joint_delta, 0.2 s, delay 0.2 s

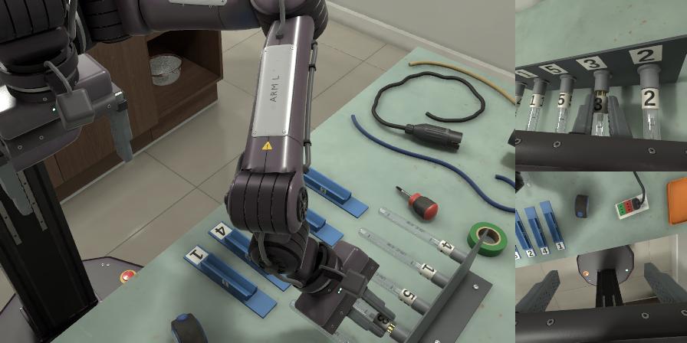R joints 146 10 -102 96 -84 55 173, 375 10 338, 0 0 -100, 0 -100 0, 110. L joints 103 31 -120 89 -71 -34 146, 638 273 71, 56 44 -70, 11 -88 -46, 17. Torso joints 646. Camera 810 -111 748, -53 47 -71, 66 75 0

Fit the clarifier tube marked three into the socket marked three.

R498498496495500500496500 L493490501466516507474493
